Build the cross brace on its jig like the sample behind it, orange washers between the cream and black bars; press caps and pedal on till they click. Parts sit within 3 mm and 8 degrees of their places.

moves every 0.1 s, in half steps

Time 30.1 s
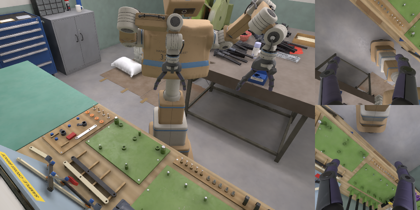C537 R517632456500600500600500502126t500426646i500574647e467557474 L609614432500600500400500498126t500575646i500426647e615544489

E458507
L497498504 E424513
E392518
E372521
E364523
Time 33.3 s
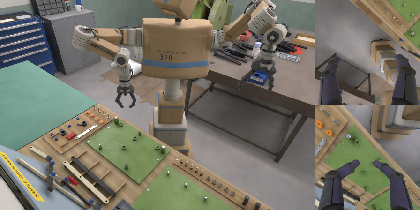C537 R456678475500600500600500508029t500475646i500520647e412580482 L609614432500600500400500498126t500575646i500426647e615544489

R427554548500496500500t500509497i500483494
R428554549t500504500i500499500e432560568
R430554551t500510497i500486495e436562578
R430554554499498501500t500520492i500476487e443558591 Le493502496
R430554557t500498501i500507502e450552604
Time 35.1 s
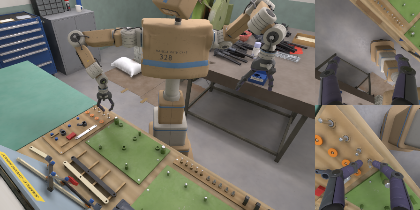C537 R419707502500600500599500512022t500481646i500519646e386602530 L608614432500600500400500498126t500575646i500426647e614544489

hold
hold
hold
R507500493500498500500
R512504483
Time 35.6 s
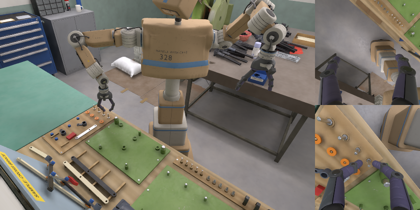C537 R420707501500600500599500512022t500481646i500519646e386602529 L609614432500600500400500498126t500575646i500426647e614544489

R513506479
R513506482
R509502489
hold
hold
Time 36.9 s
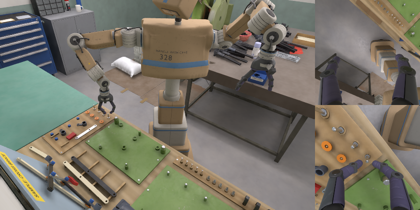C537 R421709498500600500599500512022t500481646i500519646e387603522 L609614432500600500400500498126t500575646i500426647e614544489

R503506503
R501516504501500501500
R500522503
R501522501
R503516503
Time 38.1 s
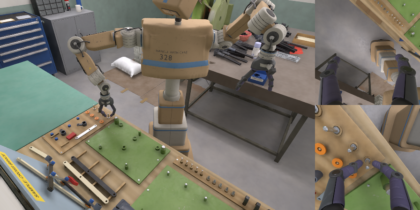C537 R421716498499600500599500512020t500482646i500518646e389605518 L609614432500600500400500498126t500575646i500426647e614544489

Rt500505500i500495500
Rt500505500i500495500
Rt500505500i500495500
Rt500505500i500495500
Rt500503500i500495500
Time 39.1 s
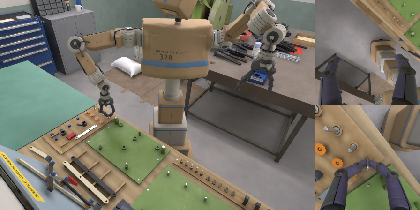C537 R421715498499600500599500512003t500491646i500510646e388605519 L608614432500600500400500498126t500575646i500426647e614544489

R507462499
R514442492499500499500t500510496i500484493
R532434478496500499500
R556438460494500500500
R577456445492500500500t500511495
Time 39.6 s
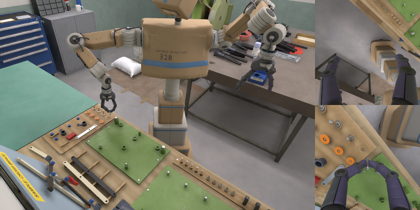C537 R428702493500600498599500512002t500491646i500510646e388602518 L609614432500600500400500498126t500575646i500426647e614544489

R589476434490500498500e542518393
R590492435490500498500e555520389
R593496435490500498500
R592496434489500500500
R592496437489500497500
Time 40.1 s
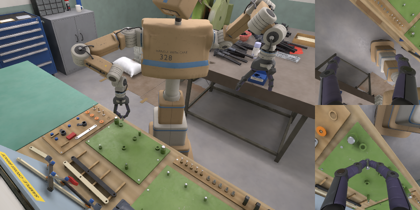C537 R452699475501599488599501513002t500491646i500510646e404606488 L609614432500600500400500498126t500575646i500426647e614544489

R592496437489500497500
R592496434489500497500
R592498434489500500500
R593498435489500500500e589504445
R592496434487500498500e587498455
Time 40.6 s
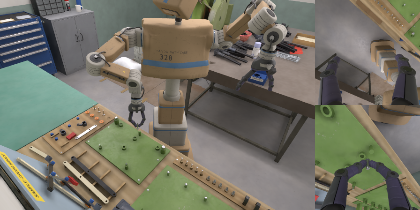C537 R476699456502598479599500512002t500491646i500510646e427609471 L609614432500600500400500498126t500575646i500426647e615544489

R590496435489500497500
R589500437489500497500
R589506437487500498500
R576520444487500498500
R555538461
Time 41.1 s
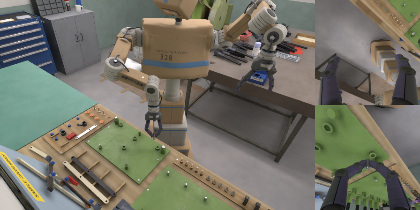C537 R500701439504595470599500512002t500491646i500510646e449611464 L609614432500600500400500498126t500575646i500426647e615544490

R530544477496498499500
R510536490496498499500
R500522500
hold
R497500503
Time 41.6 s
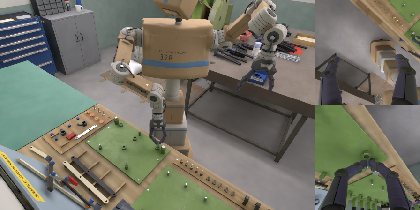C537 R505709435504595468599500513002t500491646i500510646e454617465 L609614432500600500400500498126t500575646i500426647e615544490

hold
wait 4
R497496503
hold
hold
hold
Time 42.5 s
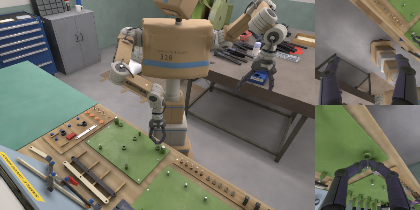C537 R504709435505594468599500513002t500491646i500510646e454617465 L609614432500600500400500498126t500575646i500426647e615544490

R497506503499500499500
R494514503497500497500
R494514503
R497506503
R499502504
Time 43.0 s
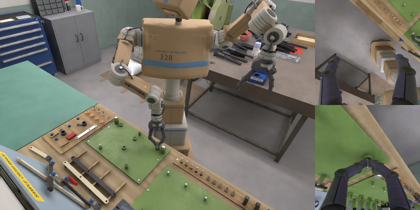C537 R503712435506594467599499513002t500491646i500510646e452619466 L609614432500600500400500498126t500575646i500426647e615544490

R498500507
R498498507
R498498507
R499498504503500500500
R499498501508500500500
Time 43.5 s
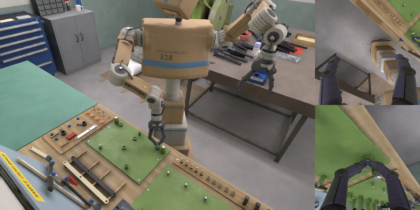C537 R503713436506594467599499513002t500491646i500510646e452619466 L609614432500600500400500498126t500575646i500426647e615544490

R500498497516500502500
R500500494520500503500
R500498492524500505500
R500496492528500503500
R500498492528500503500
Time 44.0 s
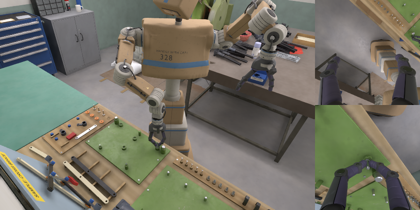C537 R504713435503599486599499513002t500491646i500510646e459618465 L609614432500600500400500498126t500575646i500426647e615544490

R500498492525500503500
R500498497516500502500
hold
hold
hold
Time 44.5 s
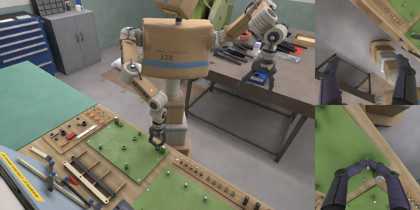C537 R504713434502600499599498512002t500491646i500510646e467617465 L609614432500600500400500498126t500575646i500426647e615544490

Rt500505498i500492497
Rt500499500i500499500
Rt500498500i500502500
Rt500496500i500504500
Rt500492500i500509500
Rt500492500i500508500
Rt500495500i500505500
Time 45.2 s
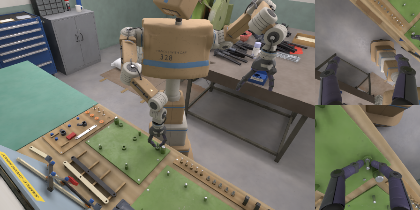C537 R504713434502600499599499512019t500482646i500517647e467617465 L609614432500600500400500498126t500575646i500426647e615544490

hold
R497490503
R497482503
R490468510
R476456521e459472489
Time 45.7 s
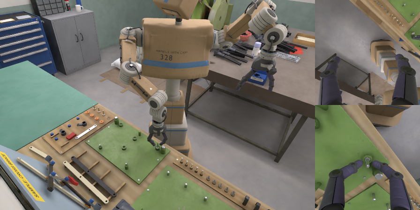C537 R503710434502600498599499512022t500480646i500519647e464615465 L609614432500600500400500498126t500575646i500426647e615544490

R455454537e431470492
R432462554
R418474565
R412482568
R414490569e410480522
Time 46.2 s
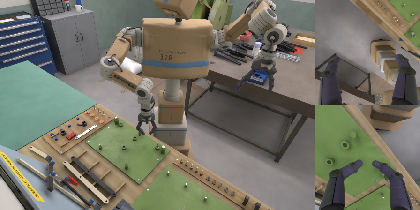C537 R486702447502600498599498513022t500480646i500519647e439610466 L609614432500600500400500498126t500575646i500426647e615544490

R415496570e422478525
R414498572503500503500
R412498570
R414498569
R414498569
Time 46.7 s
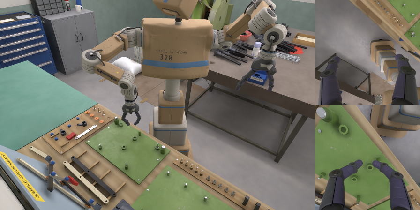C537 R463701466501600498599499512022t500480646i500519647e416607477 L609614432500600500400500498126t500575646i500426647e615544489

R414498569
R414498569
R417498569
R417498569
R414498569501500501500
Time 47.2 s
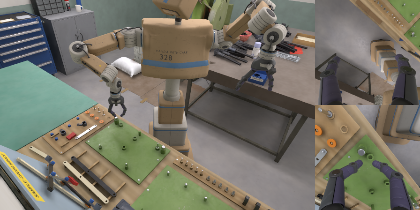C537 R439701484501600499599499513022t500480646i500519647e395605501 L609614432500600500400500498126t500575646i500426647e614544489

R415500570
R418502568
R417506566
R427514559
R440524550
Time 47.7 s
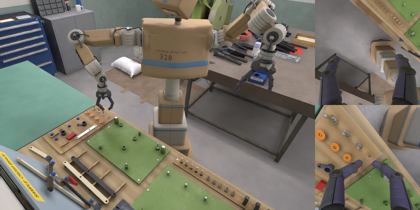C537 R417703501501600499599499512022t500480646i500519647e386600532 L608614432500600500400500498126t500575646i500426647e614544489

R458526535
R478524521
R494514508
R500506503
hold
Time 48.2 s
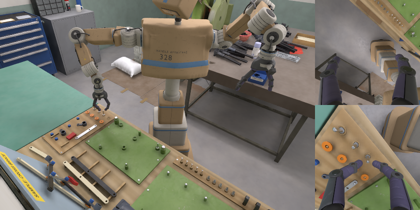C537 R411709506501600499599499513022t500480646i500519647e386599536 L609614432500600500400500498126t500575646i500426647e614544489

hold
hold
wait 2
R504496501
R506496500
hold
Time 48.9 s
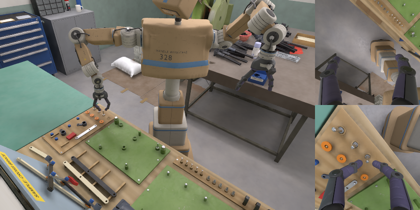C537 R411709506501600499599500512022t500480646i500519647e386599536 L609614432500600500400500498126t500575646i500426647e614544489

hold
hold
R501506501501500501500
R501516501
R501522501501502501500
R503522503
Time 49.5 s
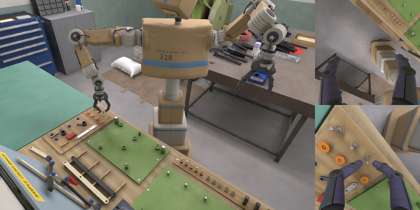C537 R411712506500600500599500512022t500480646i500519647e386601532 L609614432500600500400500498126t500575646i500426647e614544489

R503516503
R501508501
R501502501
hold
hold
Rt500505500i500495500
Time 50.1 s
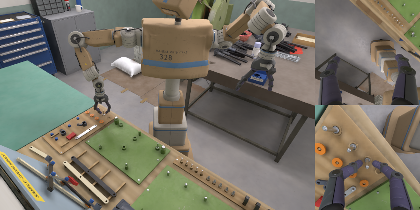C537 R411715506500600500599500512022t500480646i500519647e386602530 L609614432500600500400500498126t500575646i500426647e614544489

hold
Rt500505500i500495500
Rt500505500i500495500
Rt500505500i500495500
Rt500505500i500495500
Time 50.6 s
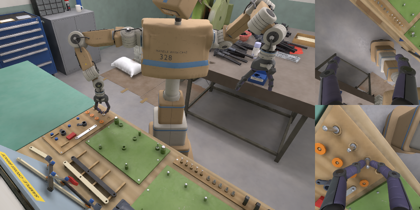C537 R411715506500600500599500512007t500488646i500512647e386602530 L609614432500600500400500498126t500575646i500426647e614544489

Rt500505500i500494500
Rt500503498i500494497
Rt500507496i500488494
Rt500511494i500483491
R501496501i500485493
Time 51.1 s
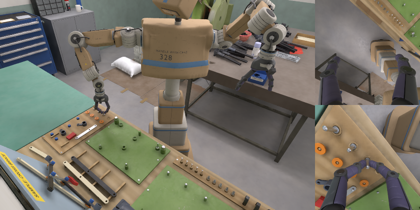C537 R411715505500600500599500512003t500490646i500510646e386602530 L609614432500600500400500498126t500575646i500426647e614544489

R501488501i500485493
R504476499
R514464483497500500500
R526458464494500500500
R539466443492498500500
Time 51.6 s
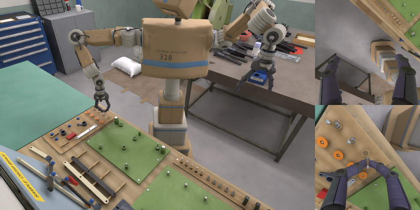C537 R414709501500600498599500511003t500490646i500510646e386601531 L609614432500600500400500498126t500575646i500426647e614544489

R551476423489498500500
R558484413489500500500
R560490412487500498500e520512411
R557496412487500498500e524510413
R555496413487500498500
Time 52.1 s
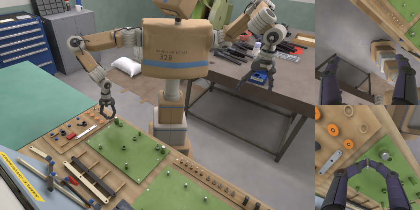C537 R428706478501599487599501512003t500490646i500510646e390604512 L609614432500600500400500498126t500575646i500426647e614544489

R561498411487500498500
R560496409487500498500
R558496411487500498500
R558496413486500497500
R558498413484500498500
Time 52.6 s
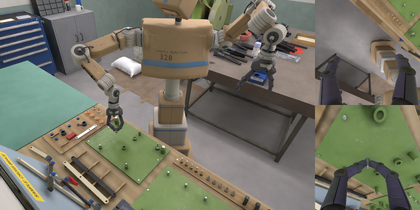C537 R444706453503597477599500512003t500490645i500510646e401608492 L609614432500600500400500498126t500575646i500426647e614544489

R557498415486500500500e551508440
R548502429489500500500
R541508441490500498500
R525512465
R512512483
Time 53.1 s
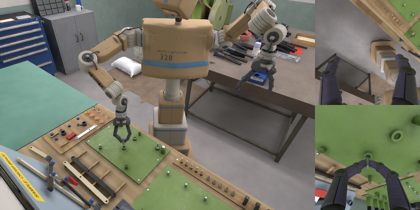C537 R455708435503595468599500512003t500490645i500510646e412612481 L609614432500600500400500498126t500575646i500426647e615544490

R504506496497500500500
hold
hold
hold
hold
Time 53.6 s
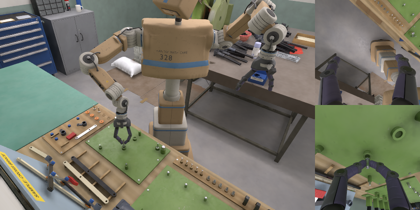C537 R456709434504594467599500512003t500490645i500510646e413613481 L609614432500600500400500498126t500575646i500426647e615544489

R500504503500498497500
R499510504500498494500
R499510504
R500506503
R501502504
